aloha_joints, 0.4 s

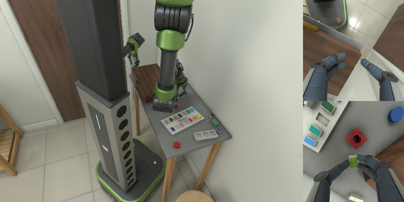R joints -29 -12 107 -37 -96 -88, 369 -131 866, -2 5 -100, -40 92 5, 15, tips 0 -16 144, 12 16 146, -12 16 146. L joints 4 -11 113 -39 -90 -108, 400 312 913, 0 0 -100, 16 99 0, 34, tips 0 26 145, 12 -25 146, -12 -25 147. Torso joints 738. Base. Camera -489 -590 1700, 57 46 -68, 64 -77 2
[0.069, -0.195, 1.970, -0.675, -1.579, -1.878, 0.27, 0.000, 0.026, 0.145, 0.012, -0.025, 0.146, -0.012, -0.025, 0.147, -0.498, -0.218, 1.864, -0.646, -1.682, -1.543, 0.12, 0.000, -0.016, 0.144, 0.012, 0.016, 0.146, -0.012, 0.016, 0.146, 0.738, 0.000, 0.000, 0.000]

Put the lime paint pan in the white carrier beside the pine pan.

[0.069, -0.195, 1.970, -0.675, -1.579, -1.878, 0.27, 0.000, 0.026, 0.145, 0.012, -0.025, 0.146, -0.012, -0.025, 0.147, -0.320, -0.454, 2.154, -0.552, -1.358, -2.102, 0.00, 0.000, -0.010, 0.142, 0.012, 0.010, 0.144, -0.012, 0.010, 0.144, 0.738, 0.000, 0.000, 0.000]
